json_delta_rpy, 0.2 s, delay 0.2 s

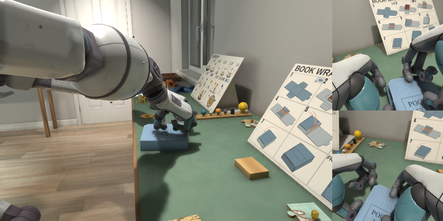R 768 78 850, -16 42 -90, 99 3 -16, 27, tips 24 25 133, 25 91 135, 9 55 93. L 787 145 836, 5 -42 -90, -100 4 -8, 26, tips 23 -26 133, 25 -91 135, 8 -54 93. Base. Camera 749 -667 1145, 0 96 -28, 100 -1 -3

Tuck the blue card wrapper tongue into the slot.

{"right": {"position": {"x": -0.1, "y": 0.0, "z": 1.1}, "grip": 0.24}, "left": {"grip": 0.23}}
